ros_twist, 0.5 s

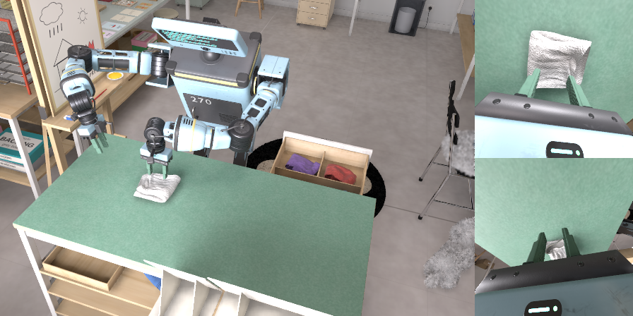R 481 -333 941, 1 27 -96, -100 3 0, 32. L 497 -93 886, 1 -3 -100, -4 -100 3, 53. Base. Camera 1673 529 2019, -76 -20 -63, -28 96 4

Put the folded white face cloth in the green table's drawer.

right_twist: {linear: {x: 0.000, y: 0.000, z: 0.000}, angular: {x: 0.00, y: 0.00, z: 0.00}}
right_gripper: {position: 0.032}
left_twist: {linear: {x: 0.004, y: 0.087, z: -0.044}, angular: {x: -0.10, y: 0.00, z: 0.00}}
left_gripper: {position: 0.056}
cmd_vel: {linear: {x: 0.000, y: 0.000}, angular: {z: 0.000}}
